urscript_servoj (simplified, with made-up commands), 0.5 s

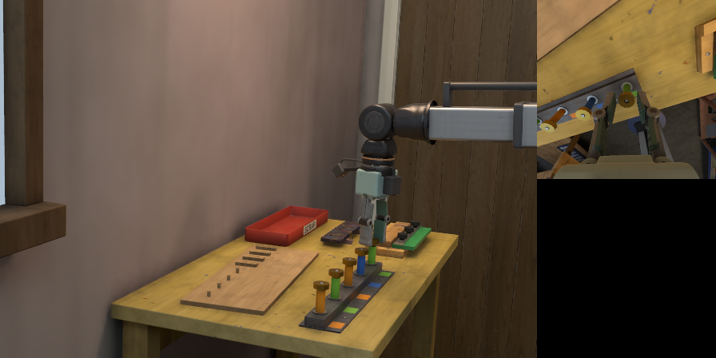R joints 6 86 137 137 0 -86 -166, 778 -79 853, 0 0 -100, -35 -94 0, 34. Torso joints 637. Camera 415 1450 1220, 35 -92 -17, -93 -37 4
servoj([0.1082, 1.5075, 0.137, 0.137, 0.0022, -1.5078, -2.8906])
rq_move(164)
set_torso([0.637])

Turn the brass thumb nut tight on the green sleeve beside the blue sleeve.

servoj([0.1082, 1.5060, 0.137, 0.137, 0.0012, -1.5050, -1.9055])
rq_move(219)
